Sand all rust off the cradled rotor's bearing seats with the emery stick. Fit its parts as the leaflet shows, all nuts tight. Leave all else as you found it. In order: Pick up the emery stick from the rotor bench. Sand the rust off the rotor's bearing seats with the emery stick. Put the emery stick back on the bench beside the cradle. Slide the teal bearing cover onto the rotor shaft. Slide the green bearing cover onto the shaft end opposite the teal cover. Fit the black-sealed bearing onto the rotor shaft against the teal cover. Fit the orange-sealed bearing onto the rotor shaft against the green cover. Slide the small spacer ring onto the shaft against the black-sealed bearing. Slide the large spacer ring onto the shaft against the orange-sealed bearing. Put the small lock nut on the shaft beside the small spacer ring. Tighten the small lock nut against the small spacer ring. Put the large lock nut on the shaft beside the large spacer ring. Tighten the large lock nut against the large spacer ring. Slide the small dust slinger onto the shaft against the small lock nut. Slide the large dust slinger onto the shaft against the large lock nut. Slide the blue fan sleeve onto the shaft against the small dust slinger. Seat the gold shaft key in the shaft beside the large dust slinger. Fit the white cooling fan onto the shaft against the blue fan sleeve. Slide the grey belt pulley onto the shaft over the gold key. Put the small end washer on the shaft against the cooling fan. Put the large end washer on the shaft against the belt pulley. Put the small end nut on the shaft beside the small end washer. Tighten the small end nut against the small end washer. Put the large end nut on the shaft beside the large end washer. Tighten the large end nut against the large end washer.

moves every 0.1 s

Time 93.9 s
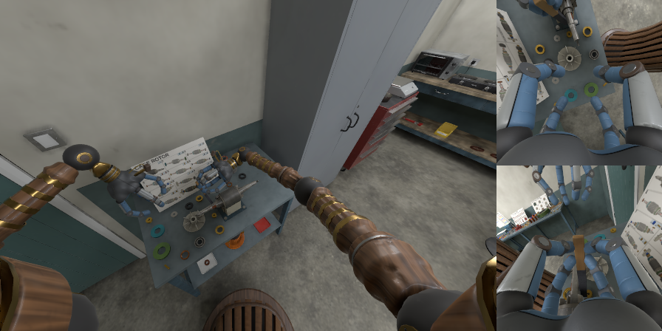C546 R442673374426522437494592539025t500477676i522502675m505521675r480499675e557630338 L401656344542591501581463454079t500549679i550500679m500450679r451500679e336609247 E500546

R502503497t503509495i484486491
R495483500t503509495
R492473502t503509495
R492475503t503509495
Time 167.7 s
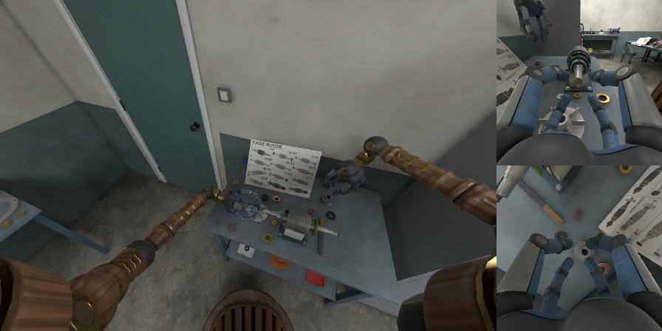C546 R613683382475597493530515594041t500469679i531500679m500530679r470500679e660598286 L507697360595504468480429433057t500537679i538500678m500461678r462500679e402664292 E500546

R509516523505484497500 L456484496503499510500t500496500i496500500m500503500r504500500e472498481
R509514523505485496500 L454481493504498512500t500496500i496500500m500504500r504500500e471498476
R509513523506485496500 L453478491505498514500
R510513525506484496500 L451477490505498515500m500503500
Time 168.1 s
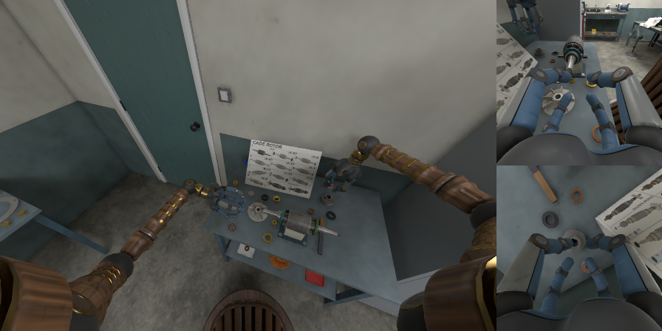C546 R618690393481598494507507600041t500469679i531500679m500530679r470500679e656600296 L488690358593524472496431428048t500533678i534500678m500465678r466500679e389663281 E500546

R511512526506484496500e486501524 L450477490505498515500t500498499i496500499m500503499r504500499
R511510527506484497500e486500523 L450478490504498515500t500500501i500500501m500500501r501500500
R511509527506484496500e485501523 L450478490504498515500t500499500i499500500m500501500r502500500
R511511527506484496500e483503524 L450478491504499514500t500501501i501500501m500500501r499500501
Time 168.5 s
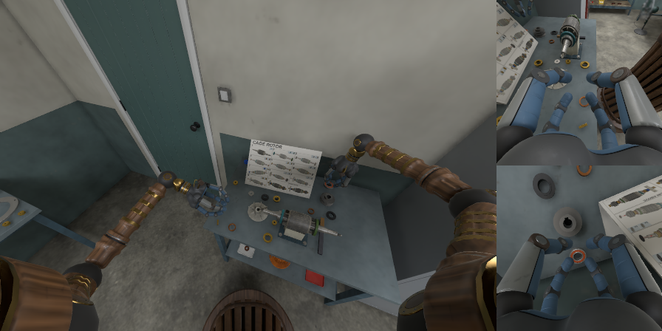C546 R624695405486599498482500598041t500469679i531500679m500530679r470500679e650600305 L466681354586546479515437424047t500532679i532500679m500466679r468500678e372655271 E500546

R510514526505484496500 L449478491504499514500t500501500i501500500
R510517524505485496500 L450479491504498514500e466471489
R506516517504489496500 L450479491504498514500e468470488
R503511508503495497500 L450480492504498513500e471470488
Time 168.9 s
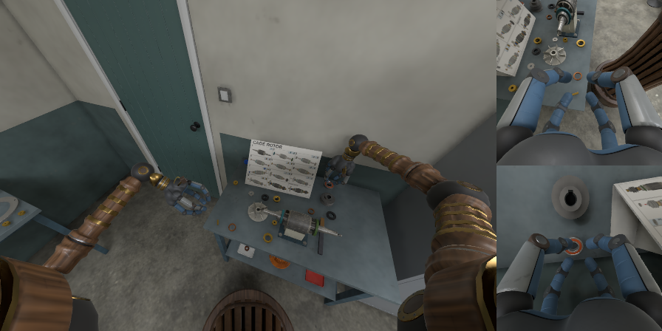C546 R627703414491600500463496593041t500469679i531500679m500530679r470500679e642603313 L444673350575565486531447421048t500533679i533500679m500466679r467500679e357643264 E500546

R500505502 L451479492504498513500e473470488
L451479492504497514500e475470488
R500500498500500500500 L451479492504497514500e477470488
L451480493504498514500e478469488
